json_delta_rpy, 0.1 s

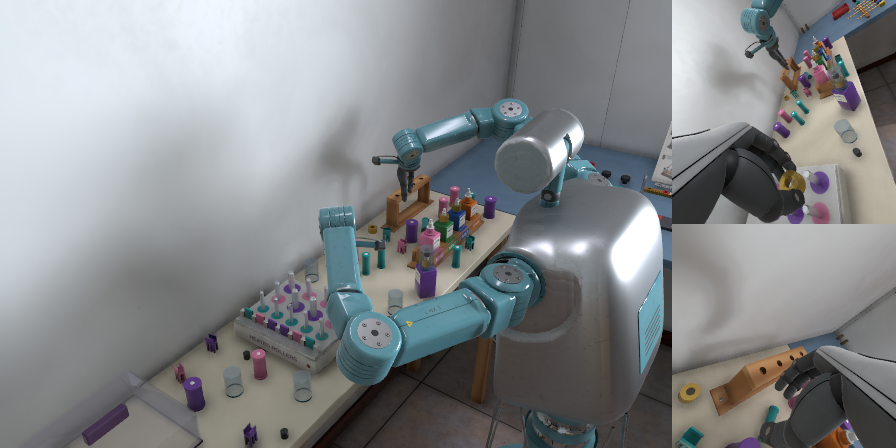R 610 -245 945, -1 0 -100, 40 -92 0, 40, tips 15 19 124, 24 75 125, 6 74 125. L 461 251 992, 0 0 -100, -61 80 0, 19, tips 16 -29 124, 24 -63 125, 6 -63 125. Base. Camera -221 1149 1784, 53 -68 -50, -79 -61 -2

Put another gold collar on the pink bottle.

{"right": {"position": {"x": 19.7, "y": 10.1, "z": -8.2}, "rotation": {"roll": 0.0, "pitch": 0.0, "yaw": 0.7}}, "left": {"grip": 0.05}}
